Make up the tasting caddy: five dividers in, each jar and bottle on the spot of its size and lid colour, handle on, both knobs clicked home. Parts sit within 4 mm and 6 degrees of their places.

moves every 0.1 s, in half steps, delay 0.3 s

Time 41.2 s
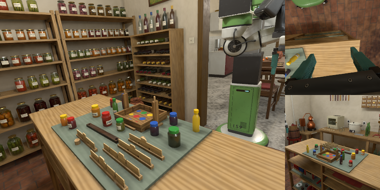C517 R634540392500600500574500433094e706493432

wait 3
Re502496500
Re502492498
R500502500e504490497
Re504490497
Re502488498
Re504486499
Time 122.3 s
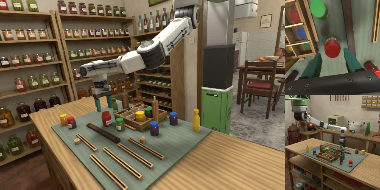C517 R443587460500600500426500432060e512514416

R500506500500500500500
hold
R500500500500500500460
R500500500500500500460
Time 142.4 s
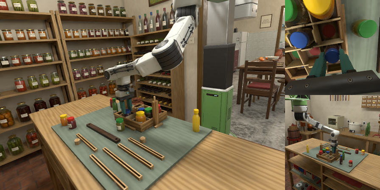C517 R473593466500600500427500432045e527514406

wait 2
R500482500
R498464500500500500508e492476492
R483446508
R464440521
R441446537
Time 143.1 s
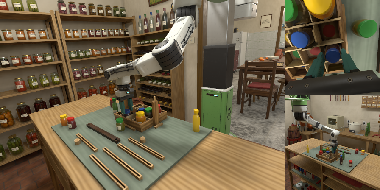C517 R473590466500600500427500432045e526511406

R426462551
R420476562e417490557
R425484572e419492565
R430490578e425496572
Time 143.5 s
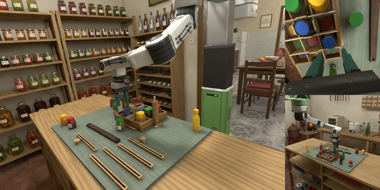C517 R464579472500600500427500432053e514507411

R436494585e430498577
R446498591e437500579
R457500595e443498580
R468502598
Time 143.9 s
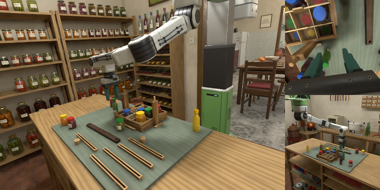C517 R448576487500600500427500432053e498506426

R477506602
R486512604
R494516602
R502526594
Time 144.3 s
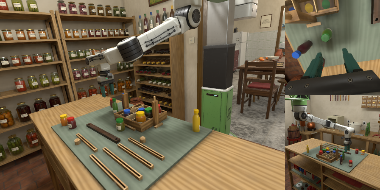C517 R440576508500600500427500432053e486506444

R507534579e487514567
R508536550e494512545
R504530524
R502518508
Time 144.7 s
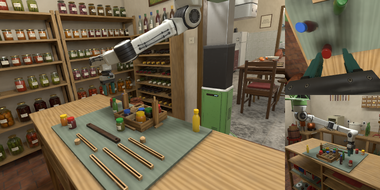C517 R439581529500600500427500432053e482509461

hold
hold
hold
hold
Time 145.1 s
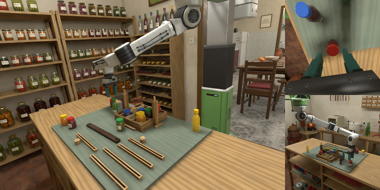C517 R439586534500600500427500432053e482511465

R500516498
R500534498502502500500
R500540500
R500534500500500500500
R500520500
